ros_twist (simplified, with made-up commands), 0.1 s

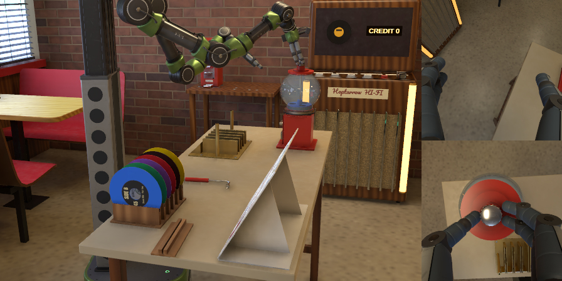R 759 64 390, 33 -10 -94, -24 -97 2, 29, tips 0 -24 145, 12 23 147, -12 21 146. L 599 502 312, 74 10 -67, 14 -99 0, 126, tips 0 74 145, 12 -72 147, -12 -72 147. Base. Camera 420 -2177 690, -3 96 -28, 100 2 -2

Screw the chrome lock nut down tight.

right_twist: {linear: {x: 0.001, y: -0.006, z: -0.001}, angular: {x: 0.01, y: -0.02, z: 1.92}}
right_gripper: {position: 0.030}
right_thumb: {thumb_x: 0.000, thumb_y: 0.000, thumb_z: 0.000}
right_index: {index_x: 0.000, index_y: 0.000, index_z: 0.000}
right_middle: {middle_x: 0.000, middle_y: 0.000, middle_z: 0.000}
left_twist: {linear: {x: 0.000, y: 0.000, z: 0.000}, angular: {x: 0.00, y: 0.00, z: 0.00}}
left_gripper: {position: 0.126}
left_thumb: {thumb_x: 0.000, thumb_y: 0.000, thumb_z: 0.000}
left_index: {index_x: 0.000, index_y: 0.000, index_z: 0.000}
left_middle: {middle_x: 0.000, middle_y: 0.000, middle_z: 0.000}
cmd_vel: {linear: {x: 0.000, y: 0.000}, angular: {z: 0.00}}
